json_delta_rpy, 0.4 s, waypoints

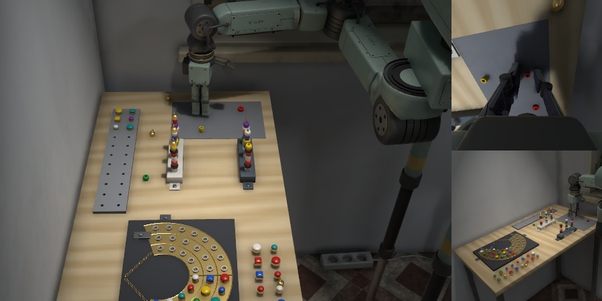R 657 -292 825, 0 0 -100, -17 -98 0, 27. Camera 652 953 1731, -4 -76 -65, -100 3 2

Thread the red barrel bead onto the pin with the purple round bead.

{"arm": {"position": {"x": -0.2, "y": -0.3, "z": -2.5}, "rotation": {"roll": -0.2, "pitch": -0.3, "yaw": 0.1}, "grip": 0.00}}
